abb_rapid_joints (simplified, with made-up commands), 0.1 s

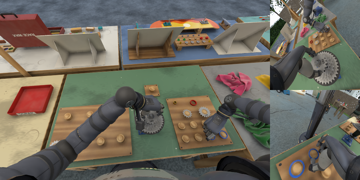R joints 27 69 -66 78 106 -82 -119, 265 -443 24, -24 -11 -97, -51 86 3, 30, tips 16 16 107, 16 79 107, 6 44 74, -10 40 66, -22 39 60. L joints 23 7 -52 115 -146 84 167, 352 -100 175, 1 -2 -100, -22 98 -2, 57, tips 15 -12 125, 23 -83 126, 7 -86 126, -10 -43 56, -22 -42 51. Torso joints 849. Base. Head -5 55. Camera 122 -6 720, 57 -5 -82, -8 -100 0
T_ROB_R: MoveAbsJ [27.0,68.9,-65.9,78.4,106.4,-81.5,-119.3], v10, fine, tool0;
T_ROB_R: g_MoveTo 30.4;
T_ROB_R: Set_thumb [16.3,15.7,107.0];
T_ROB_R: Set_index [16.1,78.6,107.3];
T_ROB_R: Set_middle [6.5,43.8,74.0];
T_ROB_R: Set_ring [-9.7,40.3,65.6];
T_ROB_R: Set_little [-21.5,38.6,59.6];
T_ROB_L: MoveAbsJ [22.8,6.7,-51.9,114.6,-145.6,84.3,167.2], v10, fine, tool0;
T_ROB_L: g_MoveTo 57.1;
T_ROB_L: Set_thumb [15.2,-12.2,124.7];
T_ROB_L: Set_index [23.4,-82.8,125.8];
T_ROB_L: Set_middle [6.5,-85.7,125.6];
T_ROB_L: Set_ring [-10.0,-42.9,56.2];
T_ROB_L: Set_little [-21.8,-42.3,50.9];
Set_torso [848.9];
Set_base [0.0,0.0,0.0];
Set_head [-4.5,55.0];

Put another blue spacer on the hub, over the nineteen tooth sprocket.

T_ROB_R: MoveAbsJ [26.6,67.6,-66.0,76.4,105.9,-81.0,-120.2], v80, fine, tool0;
T_ROB_R: g_MoveTo 30.3;
T_ROB_R: Set_thumb [15.8,15.6,107.1];
T_ROB_R: Set_middle [6.5,43.8,73.6];
T_ROB_R: Set_ring [-9.8,40.6,65.2];
T_ROB_R: Set_little [-21.0,39.4,58.8];
T_ROB_L: MoveAbsJ [22.3,6.9,-52.0,114.2,-145.8,83.5,166.9], v30, fine, tool0;
T_ROB_L: g_MoveTo 42.4;
T_ROB_L: Set_thumb [16.0,-24.8,123.7];
T_ROB_L: Set_index [22.7,-78.6,125.7];
T_ROB_L: Set_middle [6.6,-78.3,124.6];
T_ROB_L: Set_ring [-10.1,-43.0,56.1];
T_ROB_L: Set_little [-21.2,-41.8,51.2];
